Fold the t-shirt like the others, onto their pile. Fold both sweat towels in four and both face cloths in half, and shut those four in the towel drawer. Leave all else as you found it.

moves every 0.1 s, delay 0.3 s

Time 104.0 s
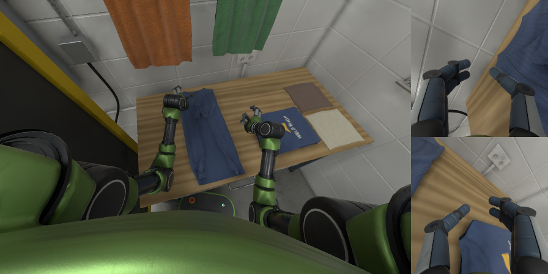C562 R564655369511537592571432519033t500474646i512525646m488525647e559656242 L464654405482533593551584480034t500526646i512476646m488475646e452652277 E508562

R506500495490517517500 L501501484492485480500
R503501494490517517500 L503501483491485480500
R502501494490517517500 L505501482490485480500
R502501494490517517500 L507501481490485480500
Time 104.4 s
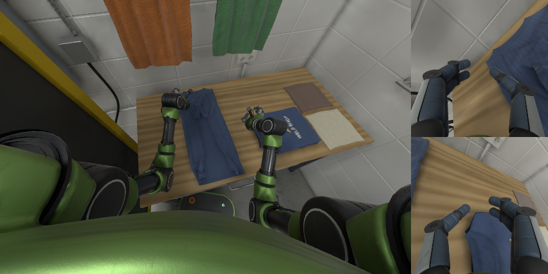C562 R567656368520549585585448510033t500474646i512525646m488525647e559656246 L463655401476545586571568484034t500526646i512476646m488475646e452652277 E508562

R502501493489517517500 L507501481489486480500
R501501493489517517500 L508501480489486480500
R501501493489517517500 L509502479489486480500
R499501492489517517500 L510503478488486481500
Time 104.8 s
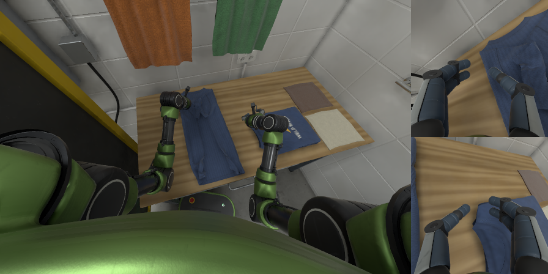C562 R568656367524560576593463500033t500474646i512525646m488525647e560655248 L464655396474557578585552490034t500526646i512476646m488475646e452652277 E508562

R497502491488517517500 L512503477487486481500
R495501491488517517500 L513502476487487481500
R493502491488517517500 L515502475486487481500
R491502490488517517500 L515502475486487481500
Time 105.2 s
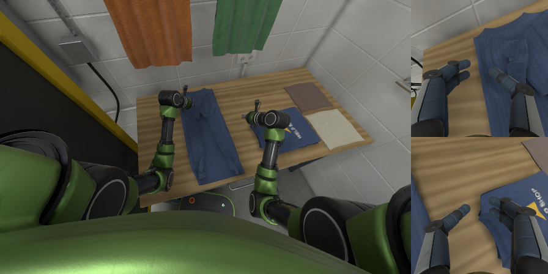C562 R568657364524575562597482484033t500474646i512525646m488525647e560655253 L468657388477573565596529500034t500526646i512476646m488475646e452652277 E508562

R490502490488516517500 L516503474485487482500
R490502490488516517500 L517503474484488482500
R489502490488516517500 L518503473484488482500
R488503490487517517500 L519503473484488482500
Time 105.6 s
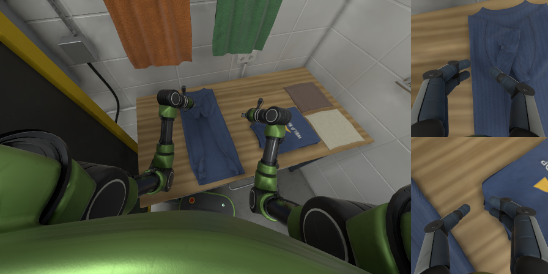C562 R566659361519586547594497467033t500474646i512525646m488525647e561654256 L472658381486585550599510511034t500526646i512476646m488475646e452652277 E508562

R487503490488516516500 L518503473484488483500
R490502493491511512500 L514502480488492488500
L508501488493495493500
hold
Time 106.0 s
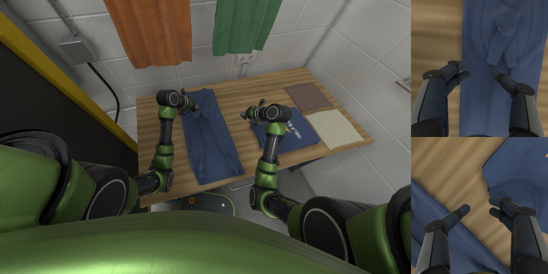C562 R563660358510594532587508451033t500474646i512525646m488525647e561653258 L478660372497594533597494524034t500526646i512476646m488475646e452653276 E508562

R499499498 L501500497
hold
hold
hold
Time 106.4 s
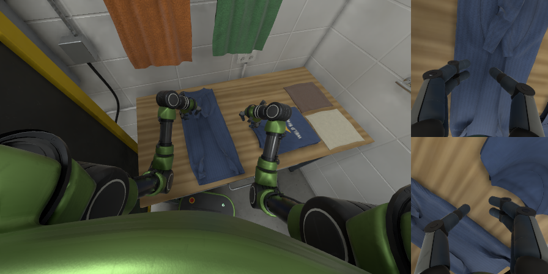C562 R560660356504597526582512444033t500474646i512525646m488525647e561653259 L481660368504597525595489530034t500526646i512476646m488475646e452653275 E508562

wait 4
R500499499 B502498503
B510492515
B521484532
B531476547
B539470558
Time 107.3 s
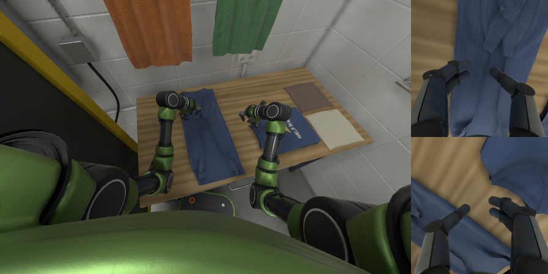C562 R560660356504597526582512444033t500474646i512525646m488525647e561653259 L481660368504597525595488531034t500526646i512476646m488475646e452653276 E508562

B544466566
B546465570
B545467568
B541470562
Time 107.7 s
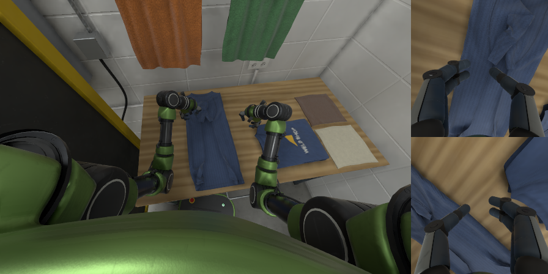C562 R561660357504596526582512444033t500474646i512525646m488525647e562653260 L482660369504597525595488531034t500526646i512476646m488475646e452653276 E508562

B533475551
B523481537
B513490521
hold
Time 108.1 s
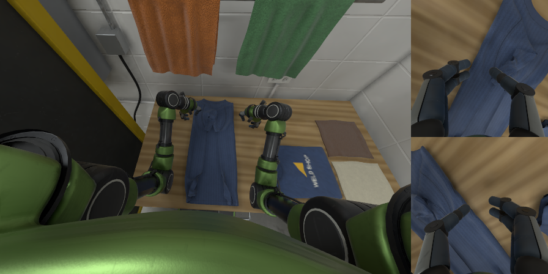C562 R560660356504597526582512444033t500474646i512525646m488525647e561653261 L481660368504597525595489531034t500526646i512476646m488475646e452653275 E508562

hold
hold
hold
hold
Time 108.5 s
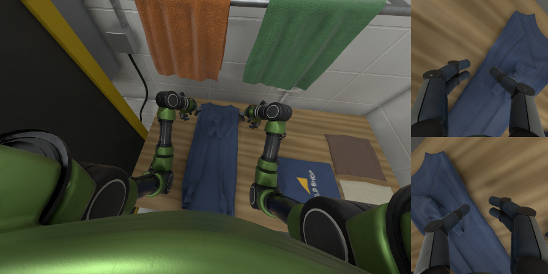C562 R560660355504597526582512444033t500474646i512525646m488525647e560653258 L481660367504597525595489531034t500526646i512476646m488475646e451653274 E508562

hold
hold
hold
hold
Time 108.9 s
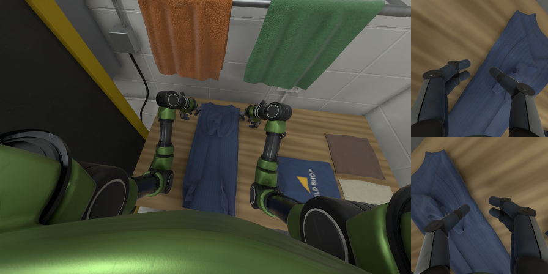C562 R560660356504597526582512444033t500474646i512525646m488525647e561653259 L481660368504597525595488531034t500526646i512476646m488475646e452653275 E508562

hold
hold
E498500
E487500
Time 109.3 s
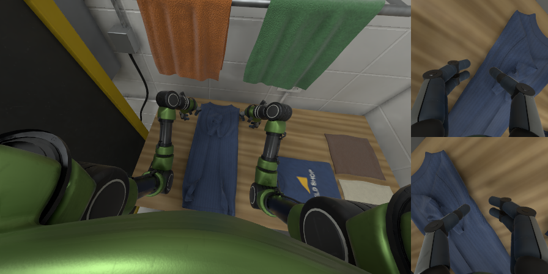C562 R560660356504597526582512444033t500474646i512525646m488525647e561653259 L481660368504597525595488531034t500526646i512476646m488475646e452653275 E508562

E472500
E465500
E473500
hold
hold
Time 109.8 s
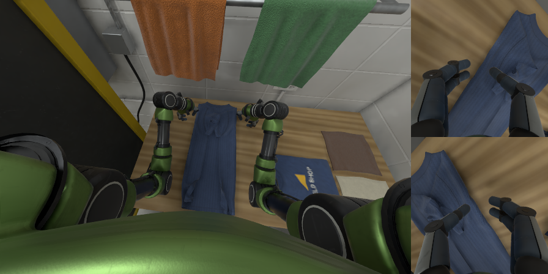C562 R552660360502597526585512449033t500474646i512525646m488525647e559653263 L472660366502597525592488537034t500526646i512476646m488475646e449653272 E504562

hold
hold
hold
hold
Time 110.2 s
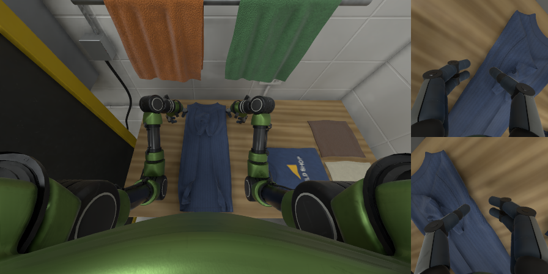C562 R543660363500597526589512456033t500474646i512525646m488525647e557653267 L463660364500597525589488543034t500526646i512476646m488475646e446653268 E500562

R496505510 L504505510
R492511520 L508511520
R489515529499499500500 L511515530500501500500
R488517533 L513517534
R488517535 L513517535499501500500
R488516535 L514516535
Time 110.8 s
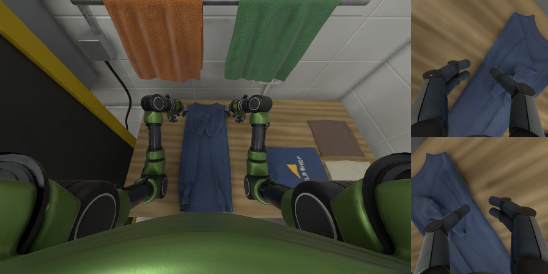C562 R541662367500597526589512456033t500474646i512525646m488525647e557653269 L464662368500597525589489543034t500526646i512476646m488475646e446653270 E500562

R487515534499499500500 L513515535
R486514534 L514514535499501500500
R486513536496499500500 L514513536497501500500
R486512537493499500500 L515512537494501500500
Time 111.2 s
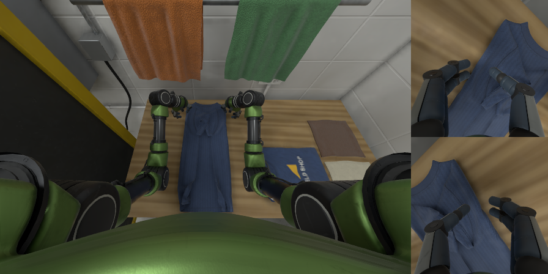C562 R538668378500597525589511456033t500474646i512525646m488525647e556650276 L468668378500597524590489543034t500526646i512476646m488475646e448650277 E500562

R486511538491499500500 L515511539491501500500
R485510538490499500500 L515510539490501500500
R486511537490499500500 L514510538490501500500
R488512535490499500500 L513512536490501500500
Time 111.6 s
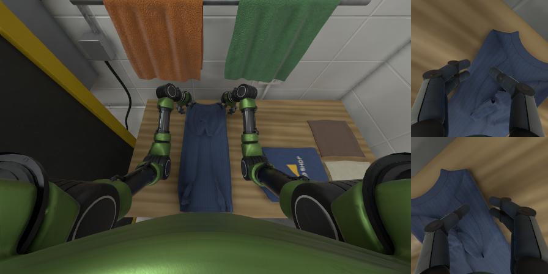C562 R533672389500598519590508457033t500474646i512525646m488525647e554646286 L473672390500598520590491542034t500526646i512476646m488475646e450645287 E500562

R490517532490499500500 L510517533490501500500
R492521528490500500500 L508521528490501500500
R495517519493500500500 L505517519493500500500
hold
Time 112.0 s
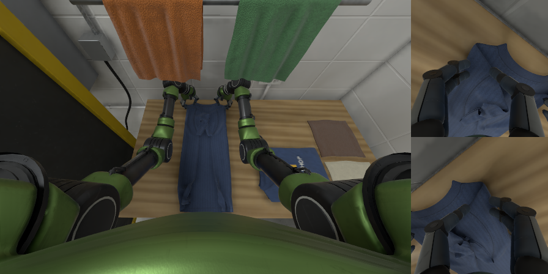C562 R529677402500600506590503457033t500474646i512525646m488525647e551633305 L477677403500600506591497542034t500526646i512476646m488475646e453631306 E500562

hold
hold
hold
hold
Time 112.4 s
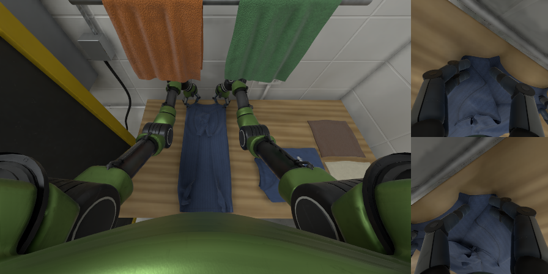C562 R528682406500600500590500457033t500474646i512525646m488525647e551625312 L479682408500600500591500542034t500526646i512476646m488475646e453623313 E500562

hold
R500501499 L499500499
R500501499 L499501498
R500502499 L499502498
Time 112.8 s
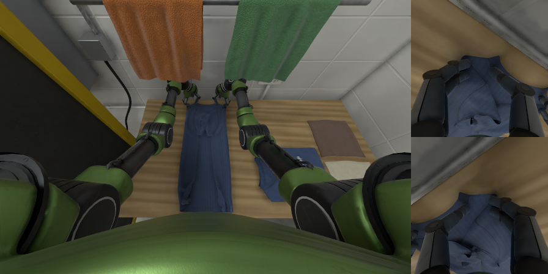C562 R527682407500600500590500457033t500474646i512525646m488525647e551625313 L479682408500600500591500542034t500526646i512476646m488475646e454623314 E500562

R500502499 L500503498
R500503499 L500503499
R500503499 L500503499
R500503498 L500502499
